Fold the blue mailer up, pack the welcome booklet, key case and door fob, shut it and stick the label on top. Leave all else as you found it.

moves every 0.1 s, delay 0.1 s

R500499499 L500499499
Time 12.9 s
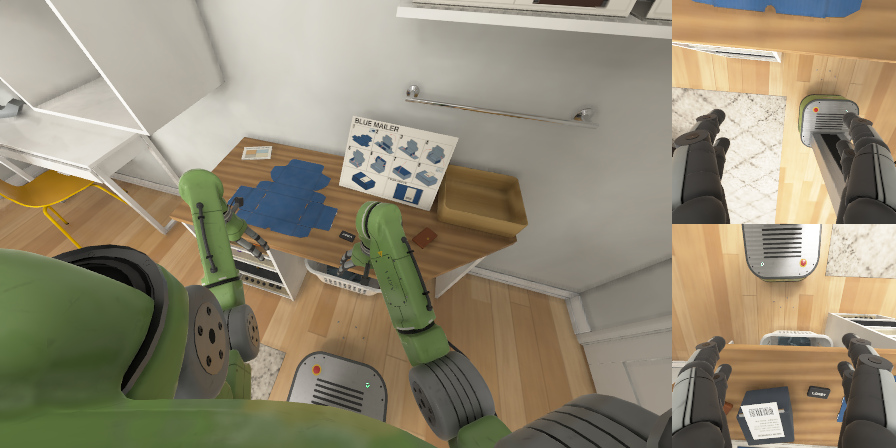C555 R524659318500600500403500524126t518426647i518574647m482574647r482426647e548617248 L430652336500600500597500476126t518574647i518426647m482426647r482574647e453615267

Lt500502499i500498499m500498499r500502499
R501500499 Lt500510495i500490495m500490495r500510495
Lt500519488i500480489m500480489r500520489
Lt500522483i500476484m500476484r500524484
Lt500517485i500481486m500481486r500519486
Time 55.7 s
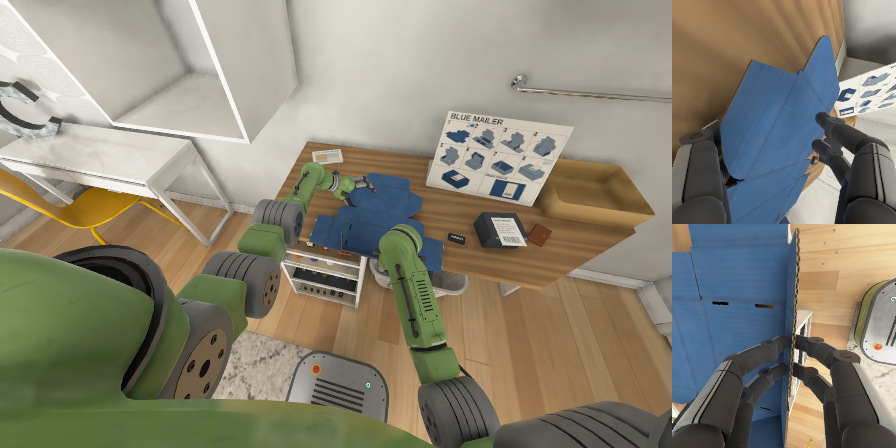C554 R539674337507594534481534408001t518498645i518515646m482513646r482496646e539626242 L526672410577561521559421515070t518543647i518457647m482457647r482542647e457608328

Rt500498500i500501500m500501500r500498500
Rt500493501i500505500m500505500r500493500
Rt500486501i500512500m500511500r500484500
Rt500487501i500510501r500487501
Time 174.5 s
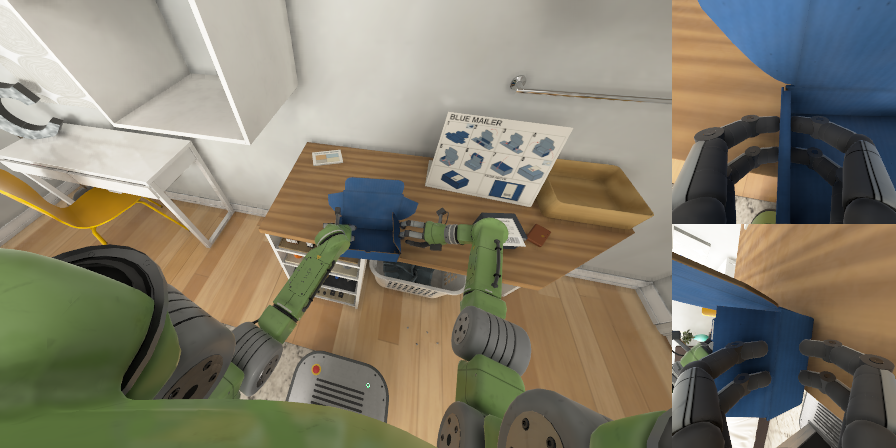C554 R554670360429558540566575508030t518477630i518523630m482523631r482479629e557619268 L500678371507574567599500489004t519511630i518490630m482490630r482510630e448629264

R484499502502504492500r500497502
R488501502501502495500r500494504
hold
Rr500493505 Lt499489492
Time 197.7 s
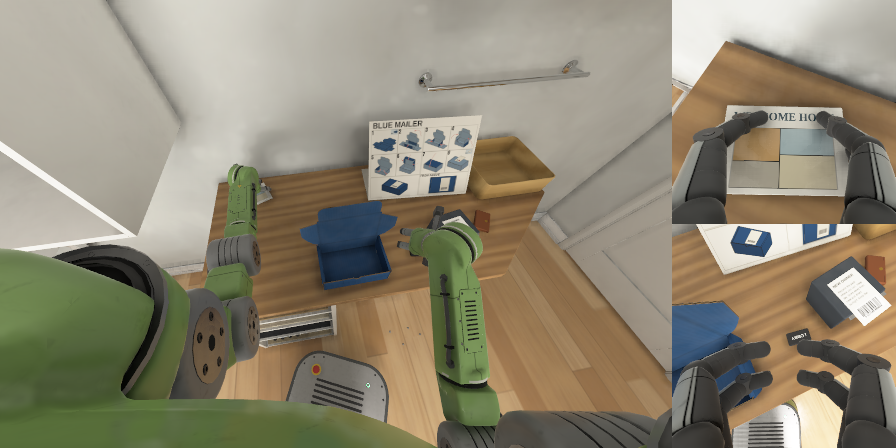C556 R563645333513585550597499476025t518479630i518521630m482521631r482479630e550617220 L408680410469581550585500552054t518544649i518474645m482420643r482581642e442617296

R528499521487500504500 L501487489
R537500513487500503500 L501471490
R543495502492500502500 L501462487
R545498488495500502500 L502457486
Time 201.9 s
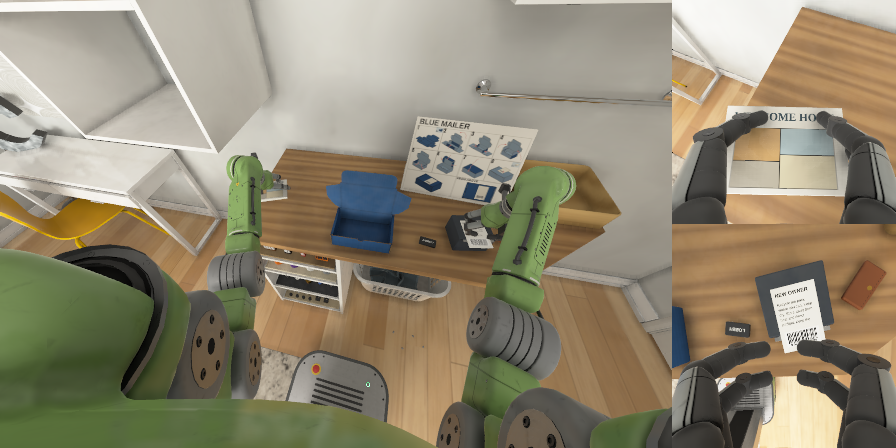C554 R606647350506597525597501476025t518479630i518521630m482521631r482479630e557605273 L427656412491580559599500515054t518544649i518474645m482420643r482581642e435617303

hold
R505498492
hold
hold
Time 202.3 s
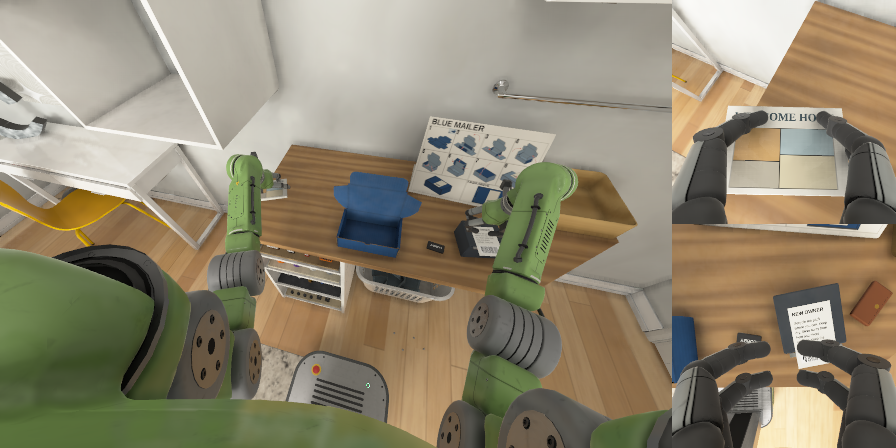C554 R609646348506597525597500476025t518480630i518521630m482521631r482479630e561605268 L429656410491580559599500515054t518544649i518474645m482420643r482581642e439617299

hold
hold
hold
hold
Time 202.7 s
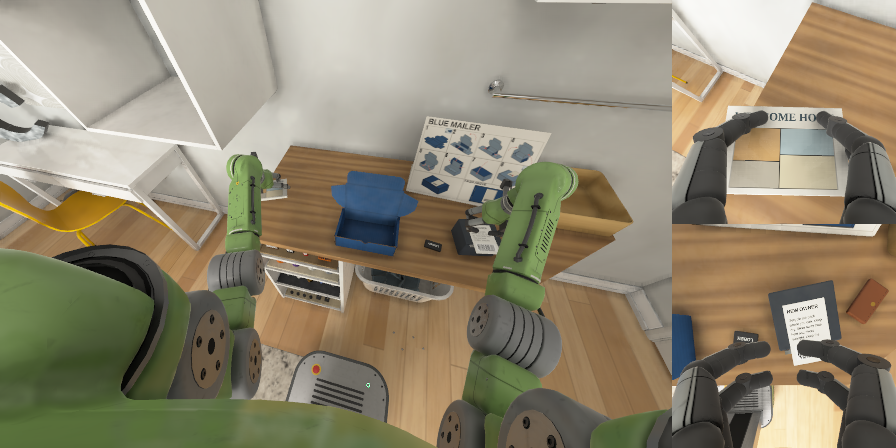C554 R608646349506597525597500476025t518480630i518521630m482521631r482479630e560605269 L429657411491580559599500515054t518544649i518474645m482420643r482581642e438617300

hold
R499499497 L498499499500500500500
L497501500
R496501500
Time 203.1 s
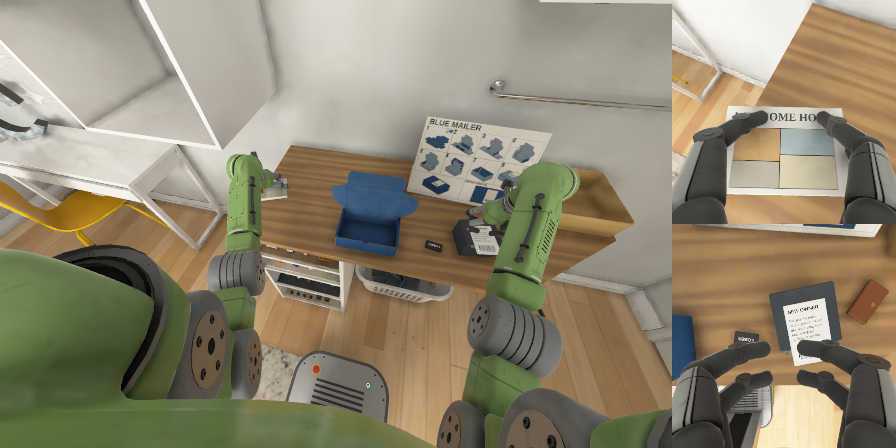C554 R608646349506597525597500476025t518480630i518521630m482521631r482479630e560604269 L428656411490580559599500516054t518544649i518474645m482420643r482581642e438617300

hold
hold
hold
hold
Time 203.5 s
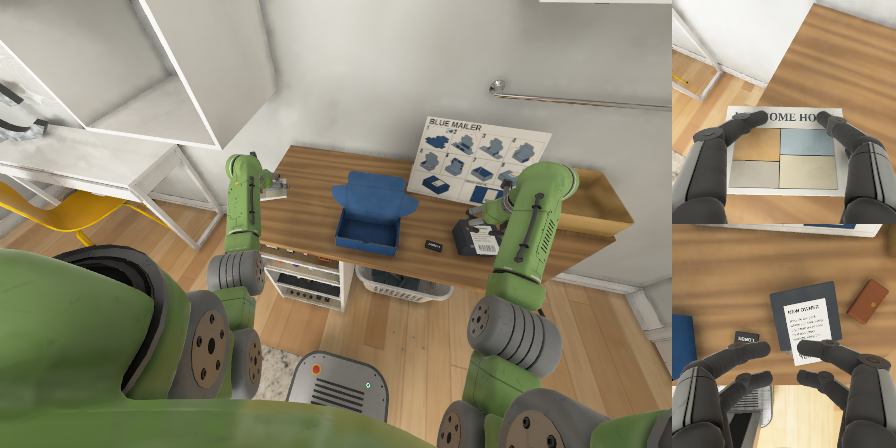C554 R608646349506597525597500476025t518480630i518521630m482521631r482479630e560605269 L428656410491580559599500516054t518544649i518474645m482420643r482581642e438617299

hold
hold
hold
hold
L499502501
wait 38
Rt500498503i500502503m500502502r500498503
Rt500487511i500513511m500513511r500487511
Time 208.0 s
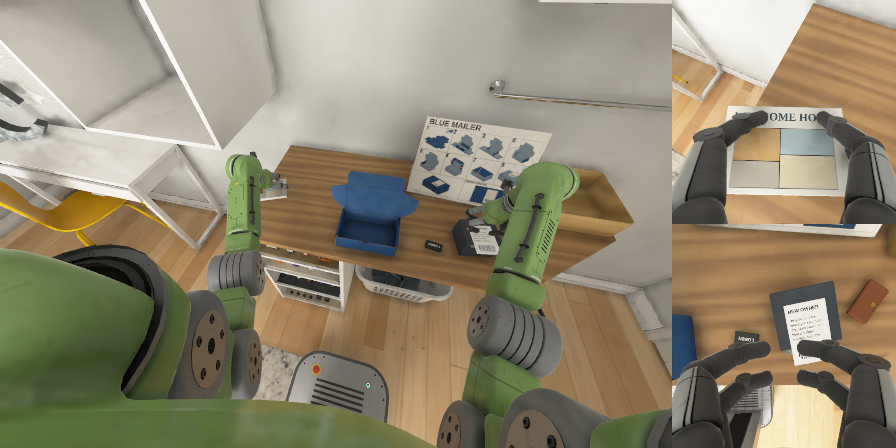C554 R608646349506597525597500476027t518479631i518521631m482522631r482479631e560605269 L428656410491580559599500516054t518544649i518474645m482420643r482581642e438617299

Rt500468517i500532517m500532517r500468517
Rt501457513i500540513m500540513r500459513
Rt501466505i500535505m500535505r500465505
Rt500477499i500524499m500524499r500476499
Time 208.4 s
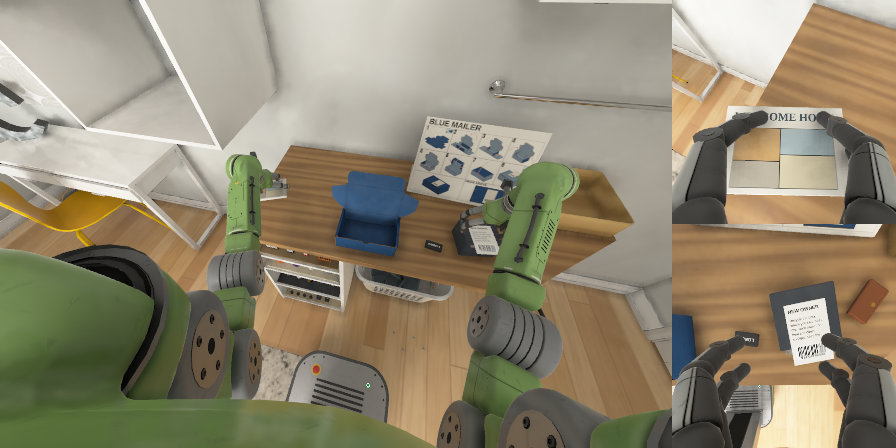C554 R608646349506597525597500476109t519436648i518562648m482562648r482438648e560605269 L428656410491580559599500516054t518544649i518474645m482420643r482581642e438617299

hold
Rt500495499m500505499
hold
hold
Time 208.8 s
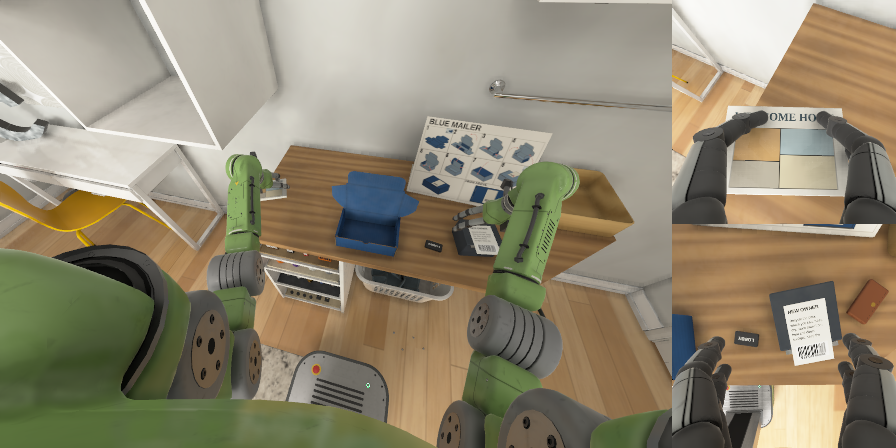C554 R608646349506597525597500476126t518426647i518574647m482574647r482426646e560605269 L428656410491580559599500516054t518544649i518474645m482420643r482581642e438617299

hold
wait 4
Rt500504500i500496500m500496500r500504500 L515497487493502499500
Rt500510500i500490500m500490500r500510500 L531491473487504499500
Rt500512500i500488500m500488500r500512500 L536488468484505499500
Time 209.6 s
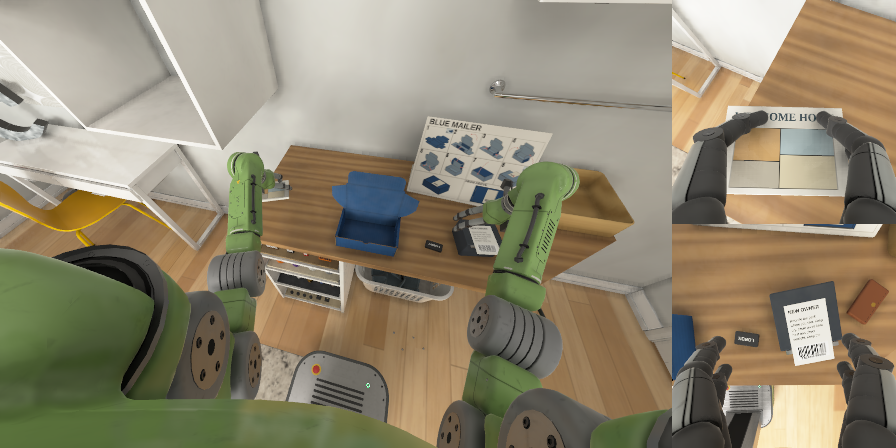C554 R608646349506597525597500476123t518431647i518569647m482569647r482431647e560605269 L435654404493585552599501513054t518544649i518474645m482420643r482581642e440615297

Rt500510500i500489500m500489500r500511500 L537489468483505499500
Rt500507500i500489500m500489500r500511500 L536490468482505499500
R500501500501501499500t500505500i500489500m500489500r500511500 L536490469482505499500e523483500
R517503503503508498500t500505500i500489500m500489500r500511500e516502501 L536490469482505498500e524488503
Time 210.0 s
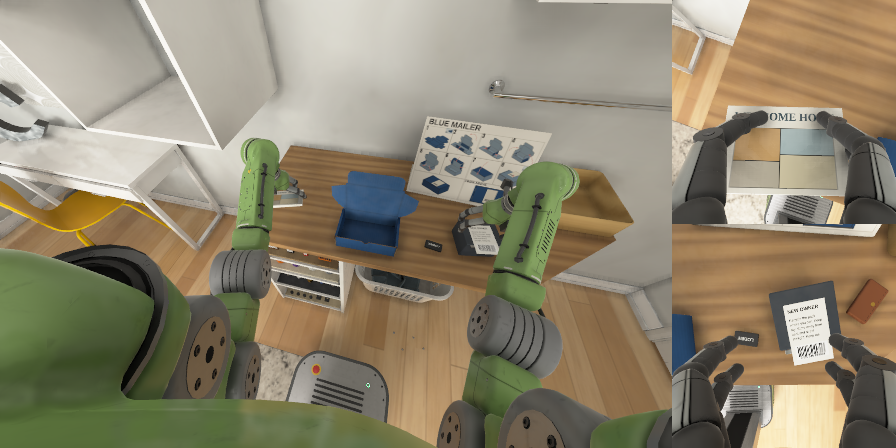C554 R609646349507596526597500476096t518442647i518555647m482554647r482445647e560605269 L452649390497595530600502505054t518544649i518474645m482420643r482581642e445608297

R535504505505515497500t500506500i500490500m500491500r500510500e528502507 L537490469483505498500e525485503
R544504506506517496500t500508500i500496500m500496500r500505500e525501506 L540492471487505499500e526486500
R546505506507518495500t500508500i500497500m500497500r500503500 L542496473490506499500e527490496
R546504506507518495500t500501500i500493500m500494500r500506500 L544500477496506498500
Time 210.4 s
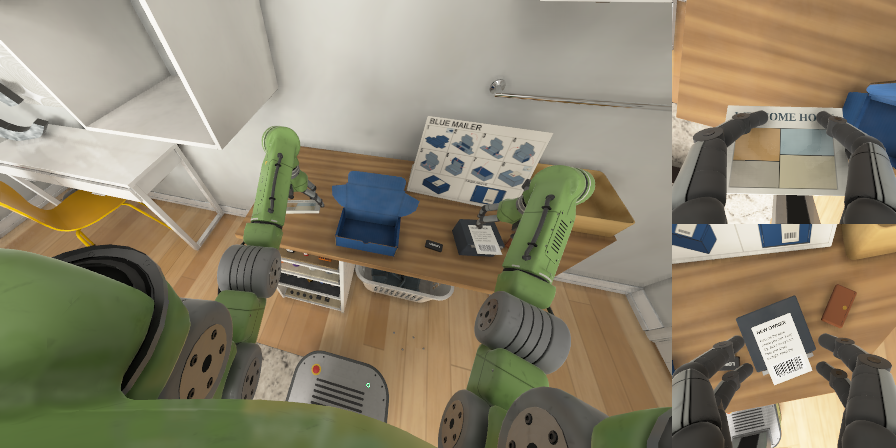C554 R627647352518593531588498453080t518451647i518547647m482547647r482454647e565605272 L469645377499599513600501497054t518544649i518474645m482420643r482581642e450606297

R544504507507518495500t500512499i500474496m500474496r500526496 L546504482501505498500
R543504507507518495500t500502500i500500499m500500499r500500499 L547508487507505497500
R543507506507518495500t500502500i500507500m500507500r500493500 L548512490512506497500
R539515507506514495500 L548515492514505497500
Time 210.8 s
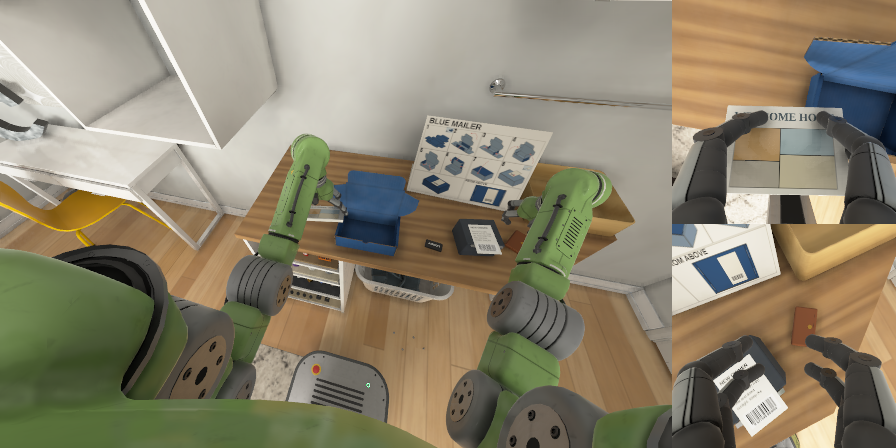C554 R648649356532589533573499431067t518456647i518539646m482540646r482461646e573604276 L491647371503597523599499489054t518544649i518474645m482420643r482581642e455610288

R535525508504509496500 L548515493516505497500
R529533509 L548515494517506497500
R523534507 L548515494517506497500
R511522503 L547515494516505496500
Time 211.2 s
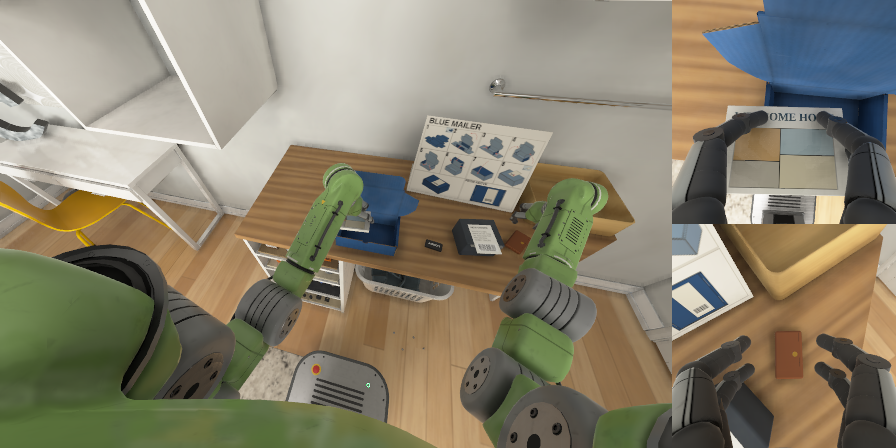C554 R662662360536587532567500426073t518455647i518544646m482545646r482455646e581604282 L513653369509589545598500481054t518544649i518474645m482420643r482581642e458619279

L544514494515505497500
R495500497501500499500 L526509496510504498500
hold
hold
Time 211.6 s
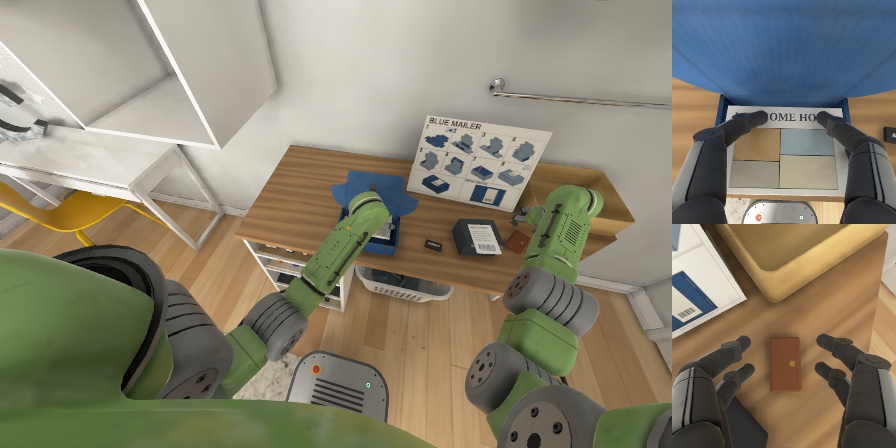C554 R663664360537587533567500425073t518455647i518544646m482545646r482455646e581605282 L526656368514581557597500477054t518544649i518474645m482420643r482581642e460623276

R496500499 L497503501500500499500
R496500499500500500500
L497502500
hold
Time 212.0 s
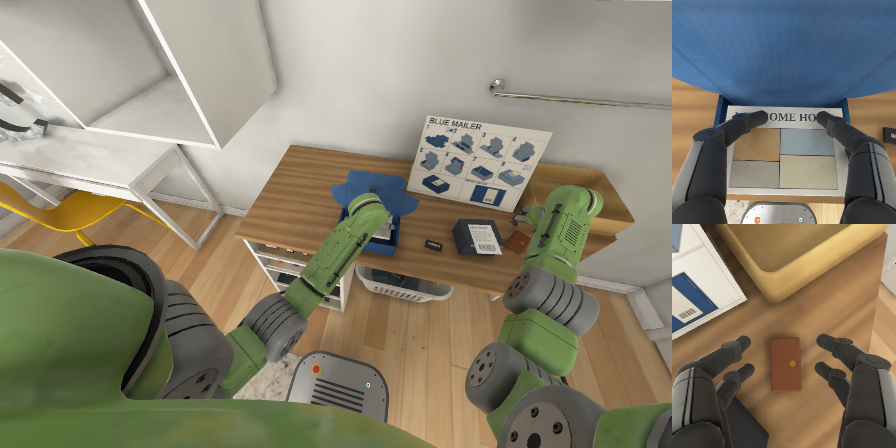C554 R663664360537587533566500425073t518455647i518544646m482545646r482455646e581605282 L526656368514581557597500477054t518544649i518474645m482420643r482581642e460624276

hold
hold
hold
hold
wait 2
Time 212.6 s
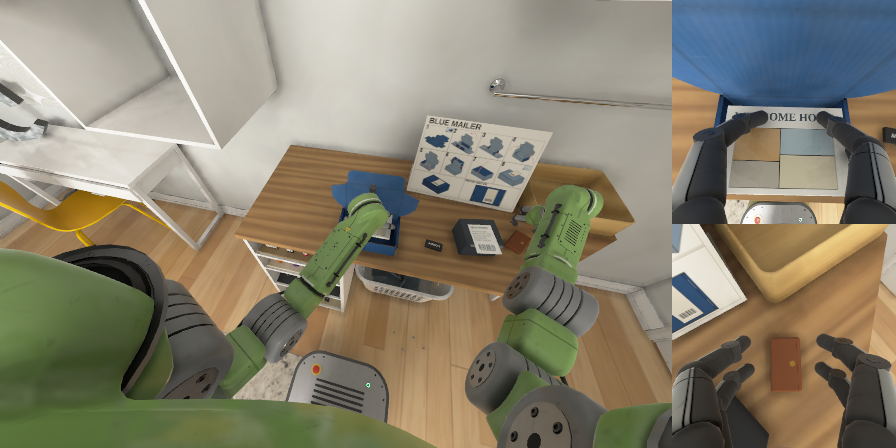C554 R664664360537587533566500425073t518455647i518544646m482545646r482455646e581605282 L526656368514581558597500477054t518544649i518474645m482420643r482581642e460624276

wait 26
L499519506
L501535512
L500537510
L499532504
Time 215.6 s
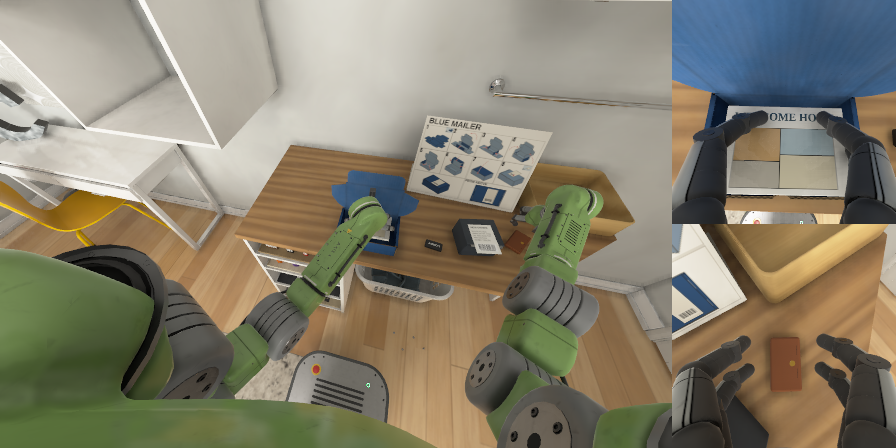C554 R664664360537587533566500425073t518455647i518544646m482545646r482455646e581605283 L527665371514581557597500477054t518544649i518474645m482420643r482581642e461626278

L497529500
L497526499
L498520500
L498515500t500501500i500499501
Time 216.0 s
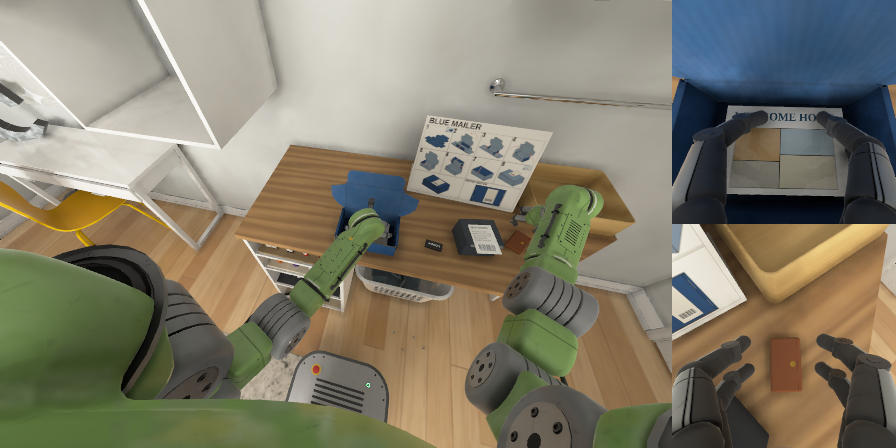C554 R663664360537587533566500425073t518455647i518544646m482545646r482455646e581605282 L527677372514581557597500477054t518544649i518474645m482420643r482581642e461629278

Lt500511500i500485503m500521507r500479507
L497504499t500528496i500459501m500505501r500494502
Lt500535492i500445493m500495496r500504497
Lt500529491i500455491m500493496r500505497
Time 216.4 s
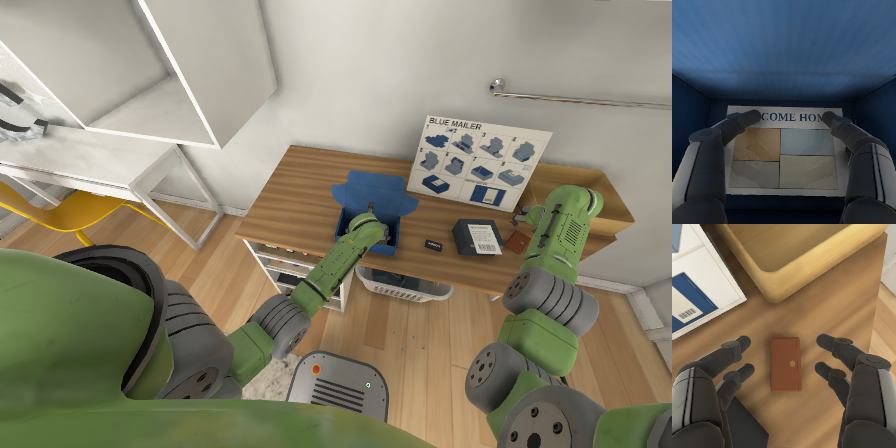C554 R663664360537587533566500425073t518455647i518544646m482545646r482455646e581605282 L527679372514581558597500477099t518564647i518448649m482419642r482582642e461629277

Li500475491m500494496r500505497
Lm500496498r500503498
Lt500503498m500499499
Lt500501499
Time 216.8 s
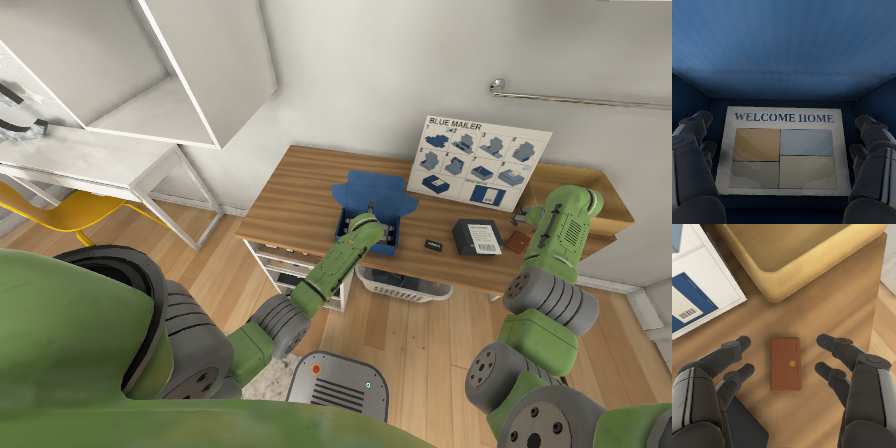C554 R664664360537587533566500425073t518455647i518544646m482545646r482455646e581605282 L527679372514581558597500477126t518586640i518414639m482413638r482587639e461629278

hold
L497500500
L497492500
L497481500
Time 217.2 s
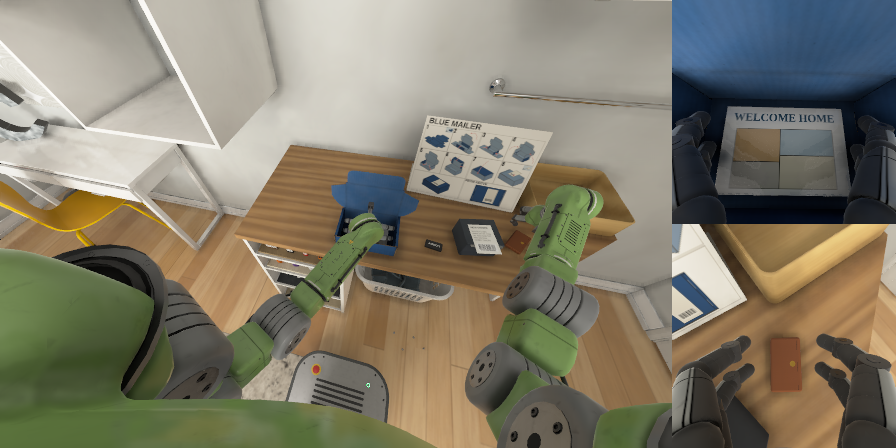C554 R663664360537587533566500425073t518455647i518544646m482545646r482455646e581605282 L527678372514581557597500477126t518587639i518414639m482413638r482587638e461629277

L497466499
L497456496
L494457486
L490463477499501502500t500497503i500502502m500502502r500498502
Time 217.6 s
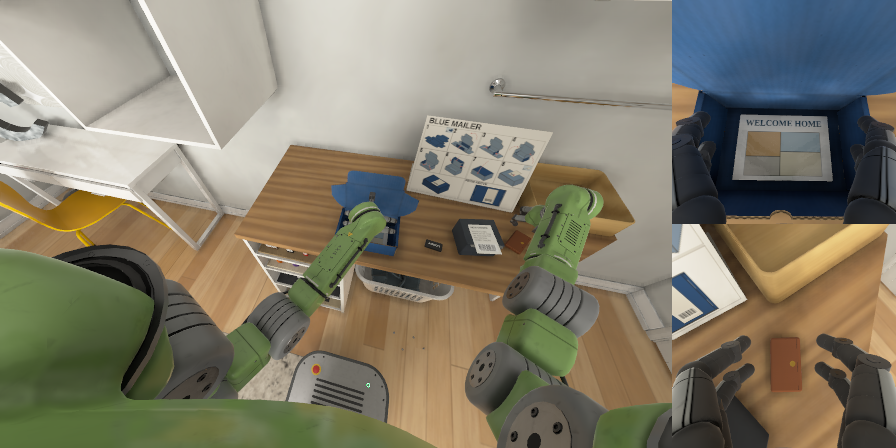C554 R663664360537587533566500425073t518455647i518544646m482545646r482455646e581605282 L526662370514580558597499476126t518587639i518414639m482413638r482587638e460625276

L485476483497509507500t500491505i500508505m500508505r500492505
L481488493496519512500t500487507i500512507m500512507r500488507
L479494500495523515500t500488505i500512506m500512506r500487506
R496504499 L479495501494523515500i500511504m500511504r500489504
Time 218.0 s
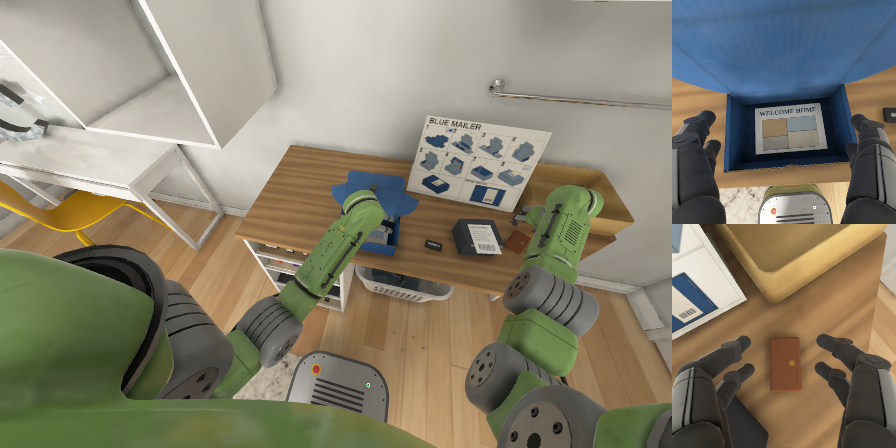C554 R664664361537587533566500425073t518455647i518544646m482545646r482455646e582605283 L521652364515584552590510458126t518576645i518422644m482421644r482579644e457621275

R497516498 L476495502494523515500t500496501i500510502m500510502r500491502
R498528497 L470495503494523514500t500497500i500512501m500511501r500489501
R497530496 L461496505494523513500t500496500i500512500m500513500r500487500
R495526496 L453497507495523512500t500494500i500511500m500512500r500488500
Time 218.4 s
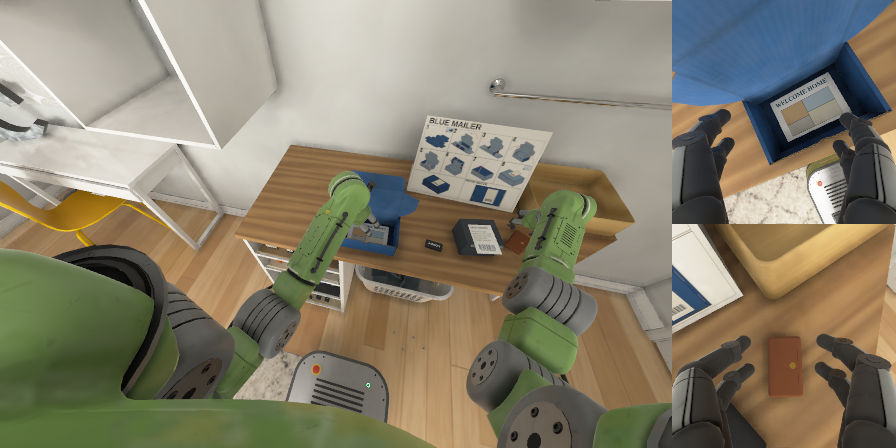C554 R664672360537587533566500425073t518455647i518544646m482545646r482455646e583607283 L510649365512591541566523429117t518569647i518436647m482435647r482565647e456618278

R494519497 L448498509495521511500t500490500i500511500m500511500r500488500
R494513497 L446499511495519509500t500490500i500511500m500512500r500488500
R495503498501500499500 L446500512495517508500t500491500i500511500m500512500r500488500
Rt500503500i500497501m500497501r500503501 L447502513495516507500t500492500i500511500m500512500r500488500
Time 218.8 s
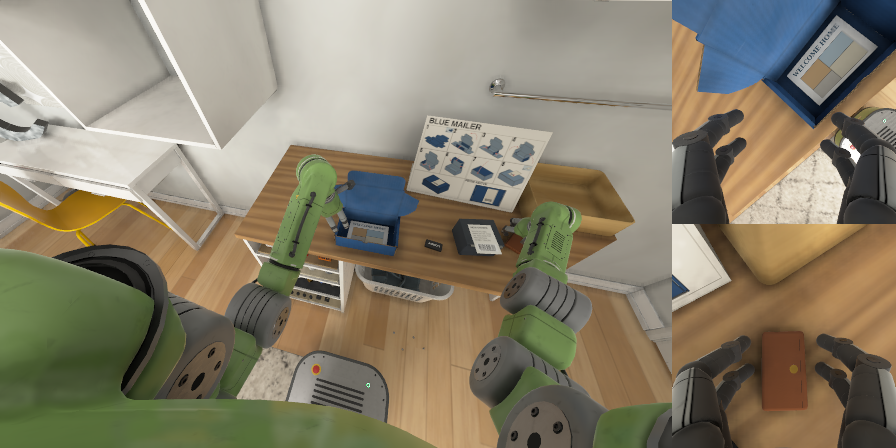C554 R665679360537587533566500425073t518455647i518544646m482545646r482455646e584609284 L488647368510594531537526411092t518558647i518450647m482450647r482549647e452616282

Rt500505500i500495501m500494501r500506501 L449501514496517507500t500491500i500511500m500512500r500488500
Ri500495500 L452501512496516507500t500491500i500512500m500512500r500488500
Rt500505500i500495500 L470501508497509505500t500490500i500512500m500512500r500488500
R496502498t500505499i500495499m500495500 L490501503499503503500t500490500i500512500m500512500r500488500
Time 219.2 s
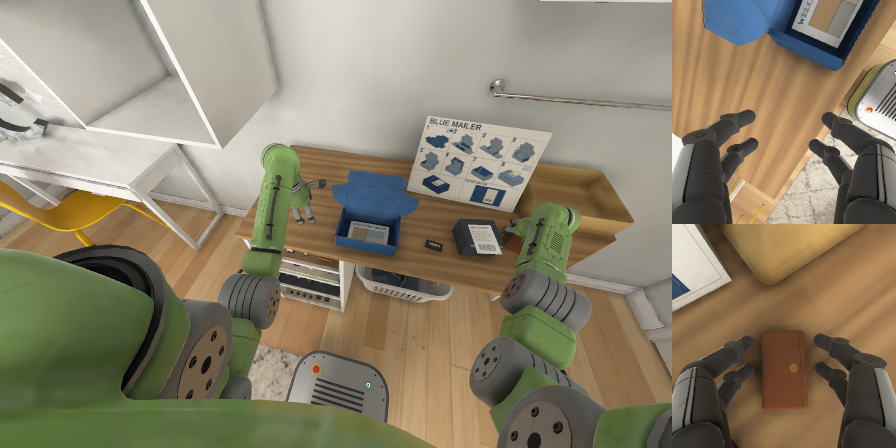C554 R665679360537587533566500425064t518460647i518540647m482545646r482456646e584609284 L468647373507597524513523403067t518547647i518463647m482465647r482535647e448614288

Rt500505500i500495500 Lt500490500i500512500m500512500r500488500
Rt500505500i500495500m500499500r500501500 Lt500488500i500511500m500507500r500494500
Rt500505500i500495500 Lt500488500i500506500m500505500r500495500
Rt500505500i500495500r500501500 L499503502t500488500i500504500m500504500r500496500
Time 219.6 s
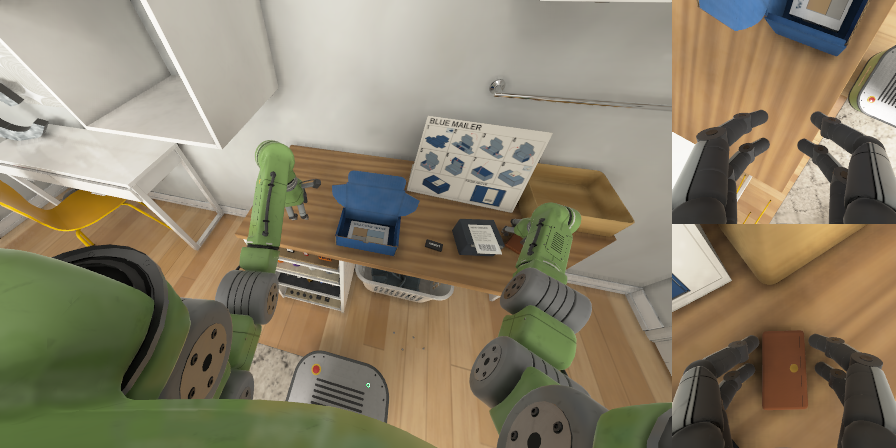C554 R665679361537587533566500425052t518466647i518534647m482545646r482455646e584609284 L467647373506597524512523403040t518533647i518477647m482477647r482524647e448614288

R497498500t500505500i500495500m500500501 Lt500497499i500503499m500502499r500498499
Rt500505500i500495500 Lt500495498i500510497m500510497r500490497
R497499499t500505500i500495500 Lt500495500i500501500m500501500r500499500
Rt500505500i500495500 Lt500496501
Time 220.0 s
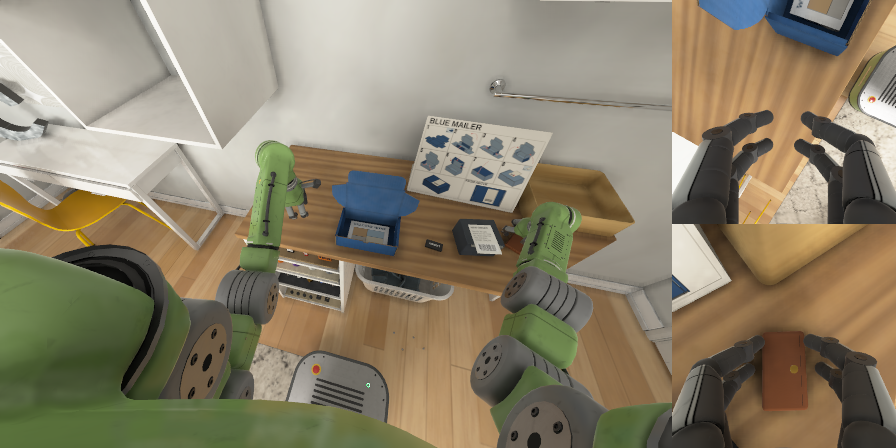C554 R665679361537587533566500425040t518473647i518529647m482545646r482456646e584608284 L467647373506597524512523403025t518524646i518484645m482483645r482517645e448614288

Rt500505500i500495500 Lt500497501i500496501
Rt500505500i500495500
Rt500505500i500495500
Rt500505500i500495500
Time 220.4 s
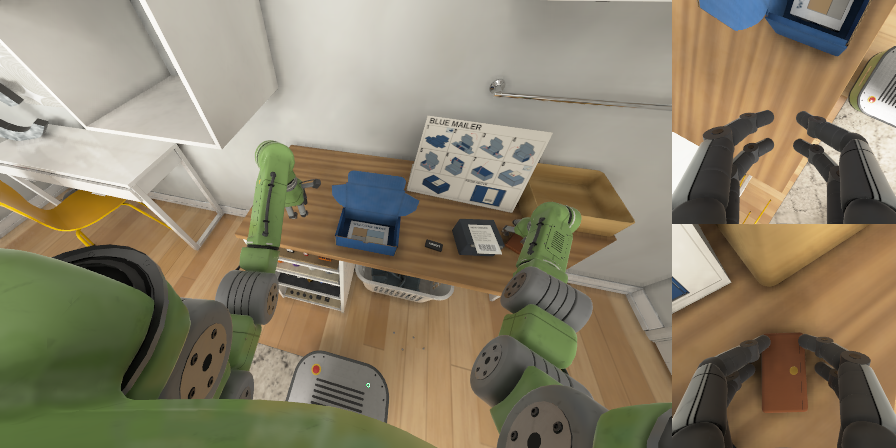C554 R665679361538587533566500425028t518479647i518523647m482545647r482456646e584609284 L467647373506597524512523403024t518520647i518480647m482480646r482520646e448614288

Rt500505500i500495500
Rt500505500i500495500
Rt500505500i500495500
Rt500505500i500495500
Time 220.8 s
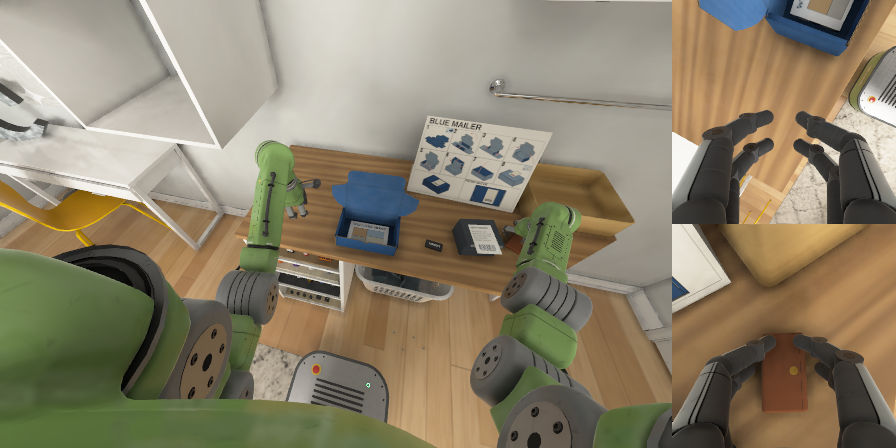C554 R665679361538587533566500425015t518485647i518517647m482545647r482456646e584609284 L467647373506597524512523403024t518520647i518480646m482480646r482520646e448614288

Rt500505500i500495500
Rt500505500i500495500
Rt500505500i500495500
Rt500505500i500495500
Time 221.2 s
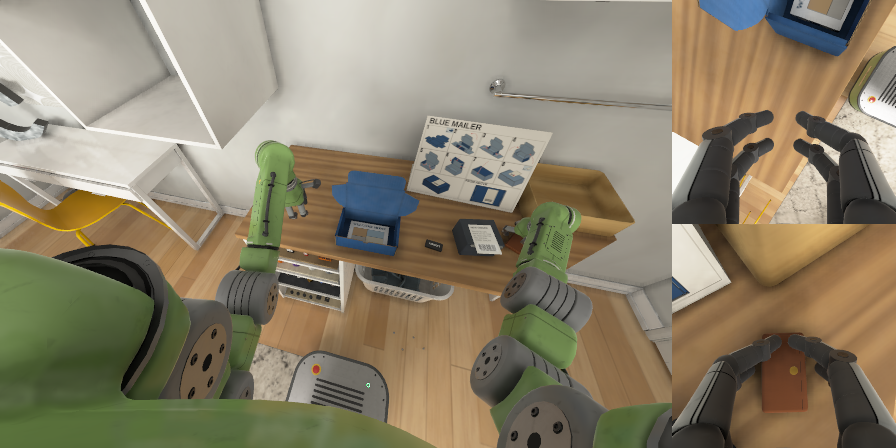C554 R665679361538587533566500425003t518492647i518511647m482545647r482456646e584609284 L467647373506597524512523403024t518520647i518480646m482480646r482520646e448614288

Ri500495500
Rt500501499i500498499m500498500r500502500
Rt500506497i500491496m500490500r500510500
Rt500504498i500494497m500493500r500508500
Rm500493500r500507500
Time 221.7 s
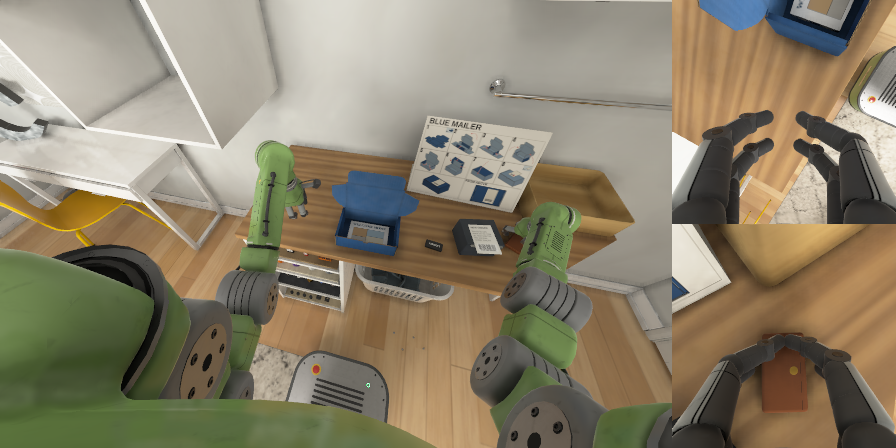C554 R665679361538587533566500425000t518495646i518507646m482544646r482458646e584609284 L467647373506597524512523403024t518520647i518480646m482480646r482520646e448614288

L499502501
hold
hold
R495500498t500503499i500495498
hold
Rm500495500r500504500
hold
hold
Rm500495500
Ri500496498
hold
hold
Rt500502498
hold
Rt500502499
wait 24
Ri500497498
R495501498
hold
Rt500499499i500499499m500493500r500506500
R494501497t500489500i500509501m500493501r500506501
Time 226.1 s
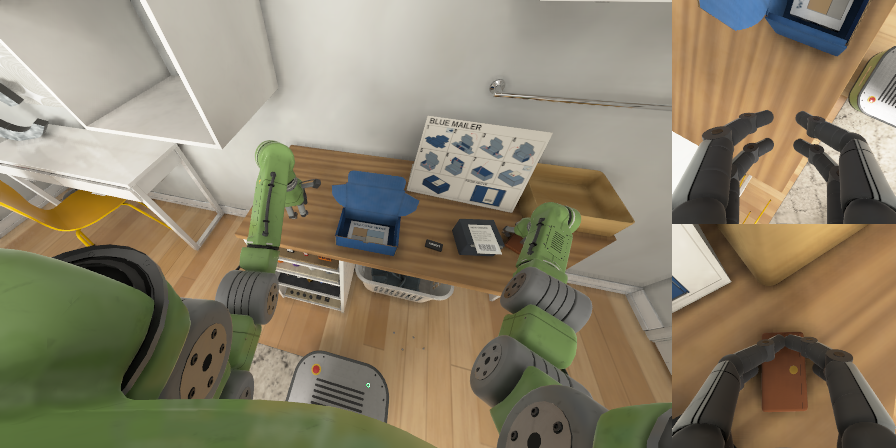C554 R665679361538587533566500425000t518495646i518508646m482542646r482460646e584609284 L467647373506597524512523403024t518520647i518480646m482480646r482520646e448614288

R494500497t500487501i500510501e519495502
Rt500490501m500489500r500511500e520495503
Rt500497500i500503500m500488500r500512500
Rm500488500r500512500
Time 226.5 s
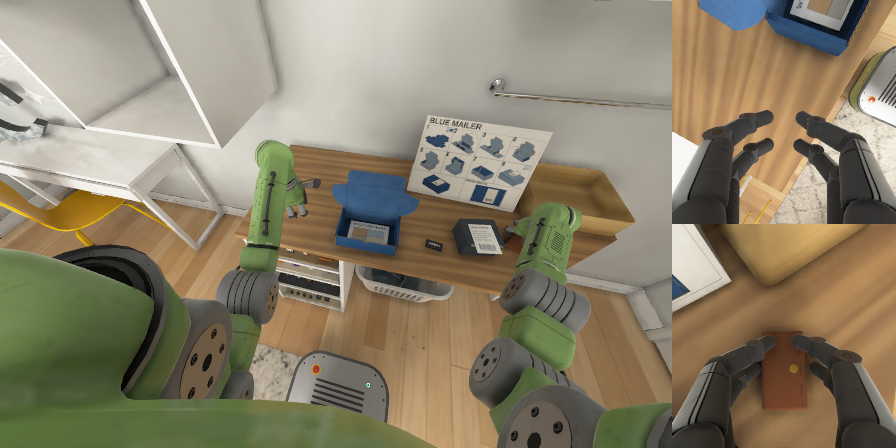C554 R665679360538587533566500425019t518482647i518517647m482536647r482466647e583609284 L467646373506597524512523403024t518520647i518480646m482480646r482520646e448614288

Rt500499500m500499500r500504500
Rt500503499i500494498m500494499r500506499
Rt500508497i500487495m500486497r500513497
Rt500514495i500481492m500478495r500521494
Rm500478495
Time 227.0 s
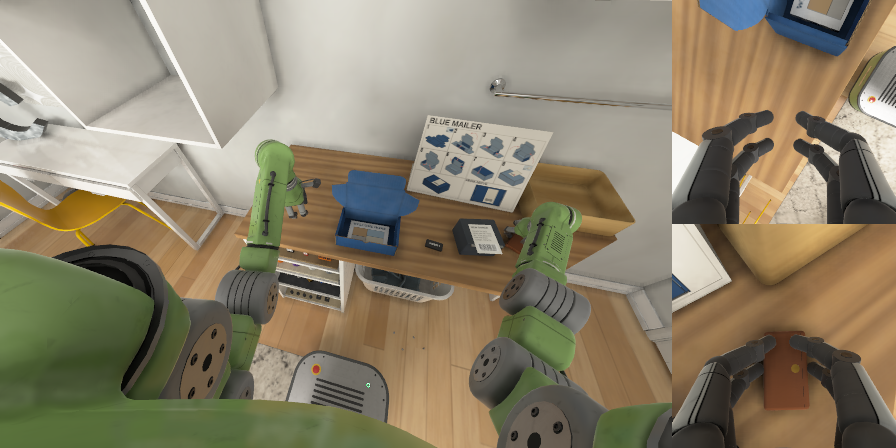C554 R665679360537587533566500425005t518488644i518509643m482535646r482468646e583609283 L467647373506597524512523403024t518520647i518480646m482480646r482520646e448614288

Rt500506498i500492497
Rt500501500i500499500m500484497r500515497
Rt500493502i500509504m500496500r500504500
hold
hold
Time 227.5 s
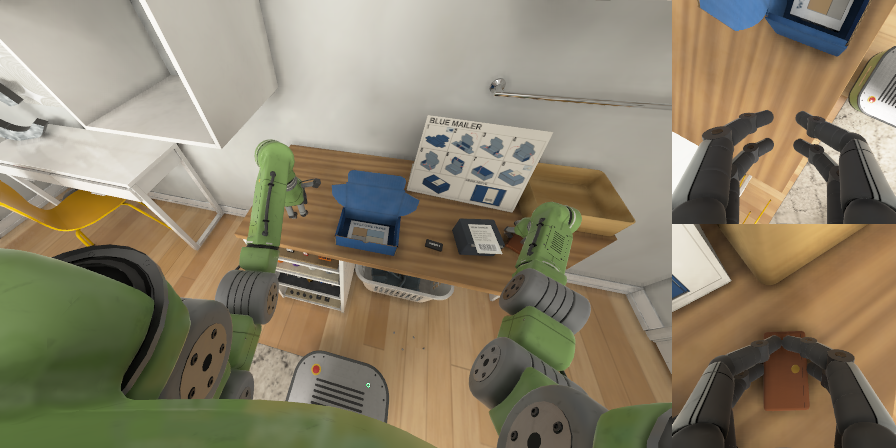C554 R665679360538587533566500425007t518487645i518510645m482535646r482468646e583609284 L467646373506597524512523403024t518520647i518480646m482480646r482520646e448614288

Rt500504499i500495498m500487498r500512498
Rt500510496i500486493m500479495r500520495
Rt500510496i500486493
Ri500492496m500479495
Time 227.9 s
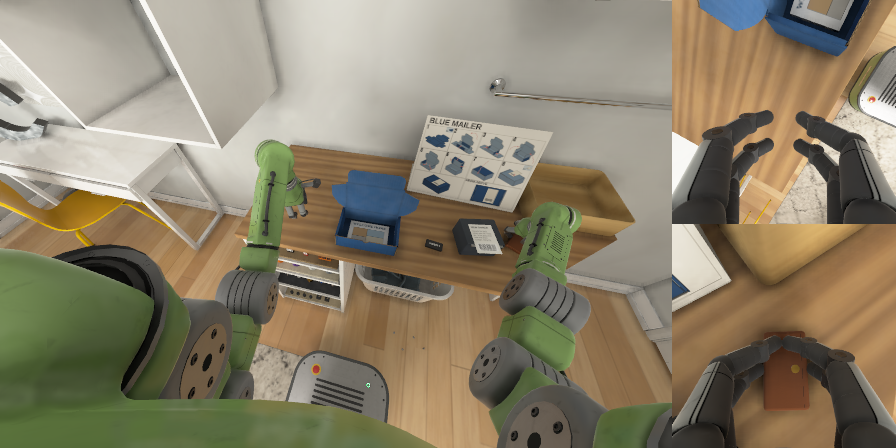C554 R665679360537587533566500425000t518492643i518504642m482534646r482468646e583609283 L467646373506597524512523403024t518520647i518480646m482480646r482520646e448614288

Rt500501500i500499500m500485497r500515497
Rt500493503i500509504m500496500r500504500
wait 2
Rt500504498i500495498m500487498r500512498
Rt500511495i500486493m500479495r500520495
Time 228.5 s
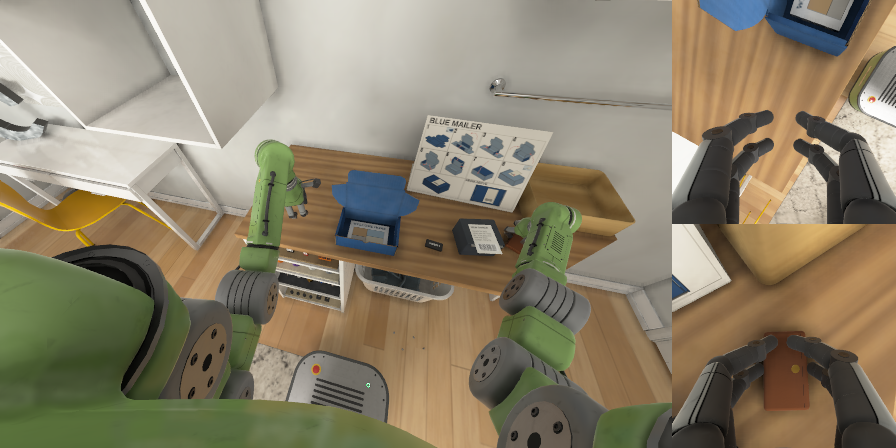C554 R665679360537587533566500425010t518486646i518512645m482535646r482468646e583609283 L467646373506597524512523403024t518520647i518480646m482480646r482520646e448614288

Ri500486494
Ri500492496m500479495
Rt500501500i500498499m500485497r500515497
Rt500493503i500509504m500496500r500504500
hold
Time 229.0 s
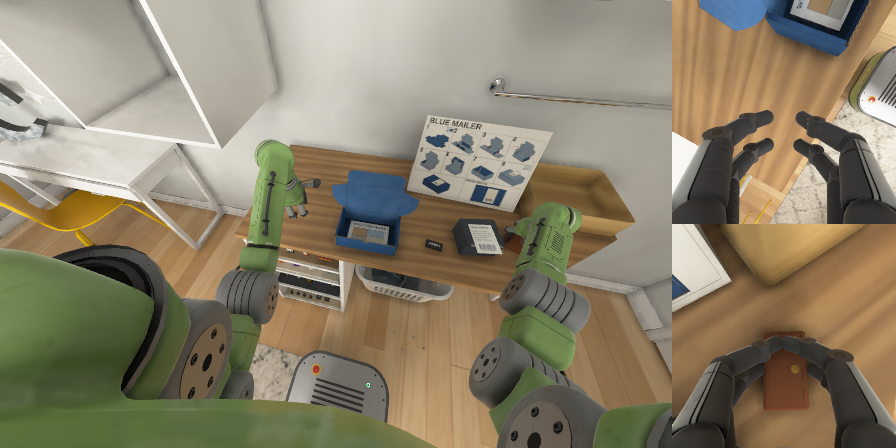C554 R665679360537587533566500425000t518490644i518506643m482534646r482468646e583609283 L467646373506597524512523403024t518520647i518480646m482480646r482520646e448614288

Ri500507503
Rt500504498i500495498m500487498r500512498
Rt500510495i500486493m500479495r500520495
Rt500510496i500486493
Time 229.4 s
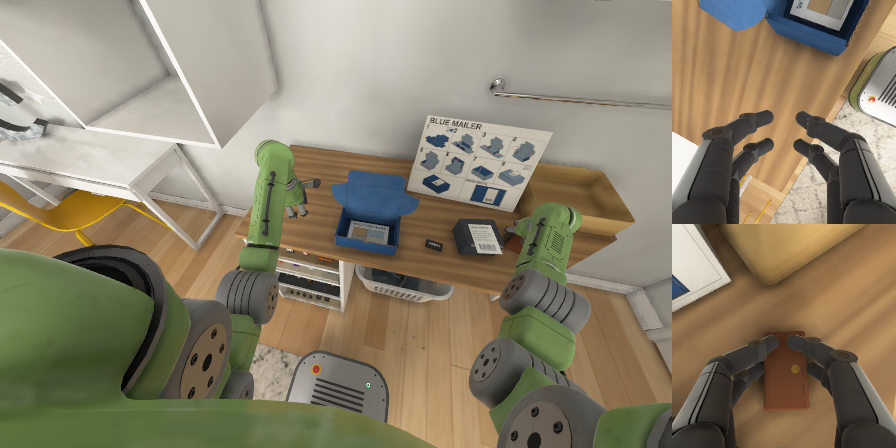C554 R665679360537587533566500425000t518491643i518506643m482534646r482468646e583609283 L467647373506597524512523403024t518520647i518480646m482480646r482520646e448614288

Ri500492496
Rt500501500i500498499m500485497r500515497
Rt500493503i500509504m500496500r500504500
Rt500493502
hold
Rt500504499i500495498m500487498r500512498
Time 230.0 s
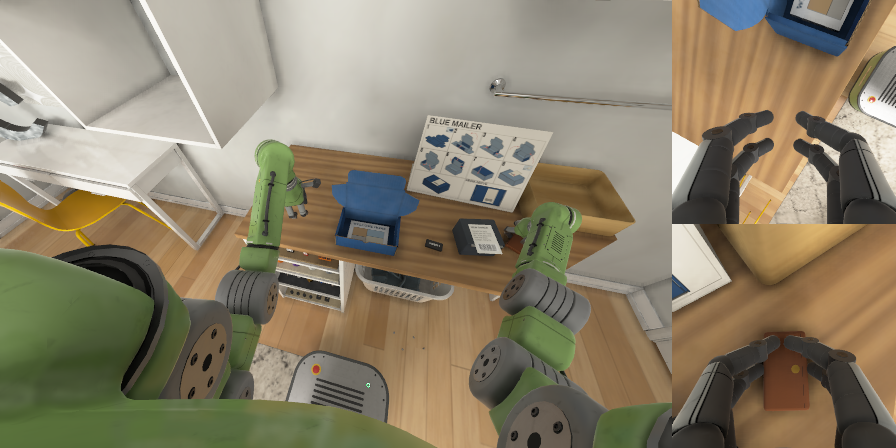C554 R665679360537587533566500425009t518486645i518511645m482535646r482468646e583609283 L467646373506597524512523403024t518520647i518480646m482480646r482520646e448614288

Rt500511496i500486493m500479496r500520495
Ri500486493
Ri500492496m500479495
Rt500501500i500498500m500484497r500515497
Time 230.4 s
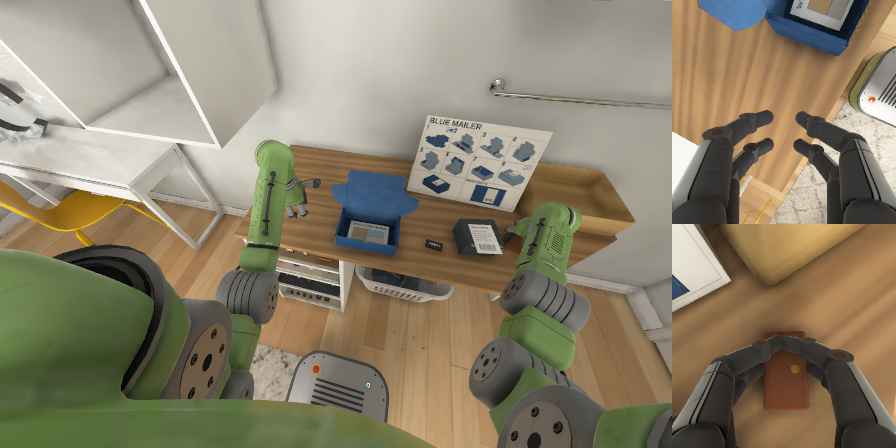C554 R665679360537587533566500425000t518492643i518504642m482534646r482468646e583609283 L467646373506597524512523403024t518520647i518480646m482480646r482520646e448614288

Rt500493503i500509504m500496500r500504500
Rt500493502i500508503
Rt500495501
Rt500504498i500495498m500487498r500512498
Rt500510496i500486494m500479495r500520495
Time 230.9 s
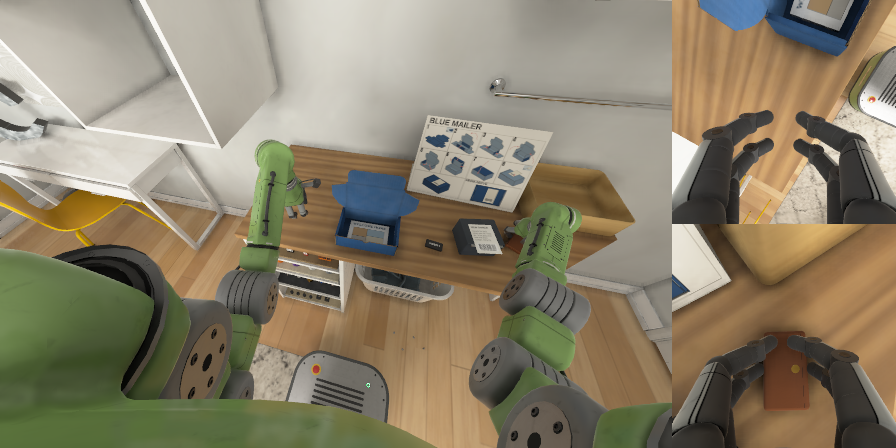C554 R665679360537587533566500425008t518487645i518511644m482535646r482468646e583609283 L467647373506597524512523403024t518520647i518480646m482480646r482520646e448614288

Rt500510496i500486494
Ri500492496
Rt500501500i500499499m500485497r500515497
Rt500493502i500509503m500496500r500504500
hold
Rt500498501i500503501m500491499r500508499
